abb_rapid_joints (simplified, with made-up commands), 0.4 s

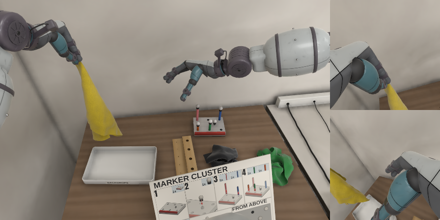R joints 113 40 -111 101 84 -10 77, 746 57 388, -14 80 -58, 98 17 0, 119, tips 21 -14 152, 30 130 153, 6 130 155. L joints 79 66 -36 104 78 -67 30, 738 374 583, 23 -32 -92, -96 8 -26, 0, tips 13 -51 152, 27 -55 152, 6 -65 157. Torso joints 530. Base. Camera 28 240 931, 73 -14 -66, -24 -97 -6
T_ROB_R: MoveAbsJ [112.8,40.5,-111.4,101.1,83.8,-10.5,76.6], v10, fine, tool0;
T_ROB_R: g_MoveTo 119.0;
T_ROB_R: Set_thumb [21.5,-13.9,151.8];
T_ROB_R: Set_index [30.0,129.8,153.4];
T_ROB_R: Set_middle [6.1,130.2,154.7];
T_ROB_L: MoveAbsJ [79.1,66.3,-36.0,103.6,77.8,-66.9,29.7], v10, fine, tool0;
T_ROB_L: g_MoveTo 0.0;
T_ROB_L: Set_thumb [13.2,-51.5,151.7];
T_ROB_L: Set_index [26.9,-54.8,151.9];
T_ROB_L: Set_middle [6.2,-65.1,156.8];
Set_torso [530.1];
Set_base [0.0,0.0,0.0];

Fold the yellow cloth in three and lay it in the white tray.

T_ROB_R: Set_thumb [21.2,-13.7,151.4];
T_ROB_R: Set_index [30.1,130.1,153.3];
T_ROB_R: Set_middle [6.1,130.6,154.7];
T_ROB_L: Set_thumb [24.2,-72.8,143.9];
T_ROB_L: Set_index [28.3,-45.2,147.5];
T_ROB_L: Set_middle [6.6,-53.5,150.5];
